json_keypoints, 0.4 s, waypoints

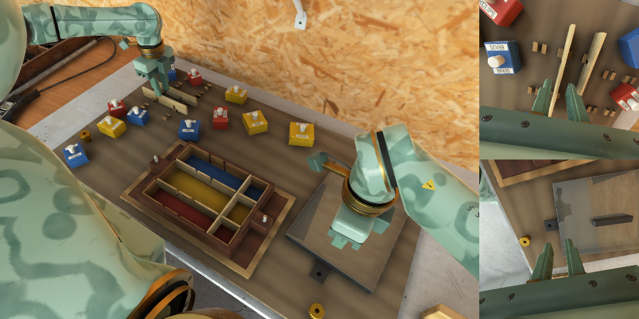R 399 -301 155, 0 -1 -100, 100 0 0, 20. L 606 322 74, 0 0 -100, 100 0 0, 24. Base. Camera 114 -270 639, 53 34 -78, 54 -84 0
{"right": {"points": [398.7, -299.9, 274.9, 378.5, -300.8, 154.9, 418.6, -300.7, 154.9]}, "left": {"points": [605.9, 323.0, 194.3, 627.6, 322.5, 74.2, 583.8, 322.3, 74.3]}, "base": [0.0, 0.0, 0.000]}

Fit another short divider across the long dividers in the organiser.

{"right": {"points": [398.7, -300.0, 274.8, 378.5, -300.9, 154.8, 418.6, -300.9, 154.8]}, "left": {"points": [605.2, 321.2, 164.7, 627.6, 321.6, 44.8, 583.8, 321.4, 44.6]}, "base": [0.0, -0.2, 0.000]}
